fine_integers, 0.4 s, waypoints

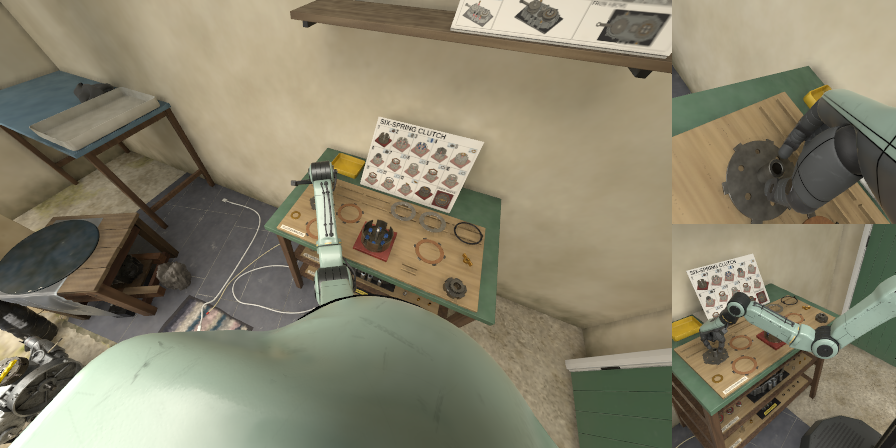R 634 357 61, 0 0 -100, 92 39 0, 17, tips 19 31 149, 20 81 150, 8 53 90, -14 48 80. Base. Camera 58 21 767, 53 25 -81, 43 -90 0
63440,35650,6123,17278,26205,-20,1673,1945,3098,14875,2011,8110,15021,821,5251,9002,-1367,4805,7976,0,0,0

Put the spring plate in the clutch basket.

63407,35631,4976,17283,26199,3,1662,1958,3070,14878,2045,8129,15008,817,5245,9006,-1368,4797,7948,1,21,1
